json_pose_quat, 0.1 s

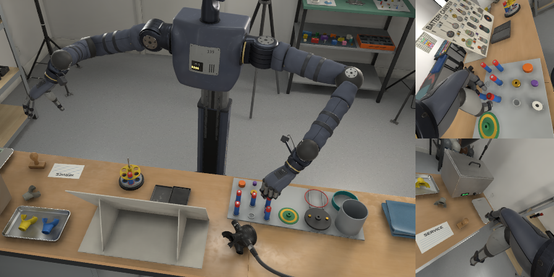R 440 -540 234, 0 0 -100, 65 -76 0, 96, tips 15 -12 123, 21 106 124, 4 106 125, -13 107 122, -28 104 102. L 467 355 84, 0 0 -100, -64 77 0, 16, tips 15 -25 124, 15 -69 125, 6 -44 74, -10 -40 66, -22 -39 59. Base. Camera 1375 335 1112, -73 -18 -66, -26 96 3
{"right": {"position": [0.440, -0.540, 0.234], "rotation": [0.002, 0.939, 0.344, 0.000], "gripper": 0.096, "thumb": [0.015, -0.012, 0.123], "index": [0.021, 0.106, 0.124], "middle": [0.004, 0.106, 0.125], "ring": [-0.013, 0.107, 0.122], "little": [-0.028, 0.104, 0.102]}, "left": {"position": [0.467, 0.355, 0.084], "rotation": [0.000, -0.341, 0.940, -0.001], "gripper": 0.016, "thumb": [0.015, -0.025, 0.124], "index": [0.015, -0.069, 0.125], "middle": [0.006, -0.044, 0.074], "ring": [-0.010, -0.040, 0.066], "little": [-0.022, -0.039, 0.059]}, "base": [0.000, 0.000, 0.000]}

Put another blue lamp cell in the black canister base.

{"right": {"position": [0.440, -0.541, 0.234]}, "left": {"position": [0.466, 0.355, 0.074], "rotation": [-0.001, -0.344, 0.939, 0.002], "gripper": 0.010, "thumb": [0.016, -0.029, 0.124], "index": [0.015, -0.065, 0.125], "middle": [0.006, -0.044, 0.075], "little": [-0.022, -0.039, 0.060]}, "base": [0.000, 0.000, 0.001]}
